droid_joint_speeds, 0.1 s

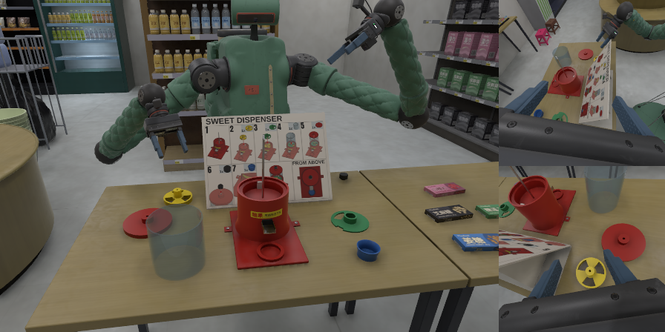R joints -8 54 28 143 -116 86 17, 546 -444 176, 67 19 -72, 26 -97 -1, 72. L joints 68 36 -28 120 -77 85 -29, 631 77 457, 9 -81 -58, -93 14 -34, 110. Torso joints 543. Camera 1517 -507 556, -86 28 -42, 31 95 -1

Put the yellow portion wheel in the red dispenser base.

[-0.37, -0.29, 0.04, -0.13, 0.00, -0.30, -0.64, 0.35, 0.00, 0.00, 0.00, 0.00, 0.00, 0.00, 0.00, 0.00, -0.001]
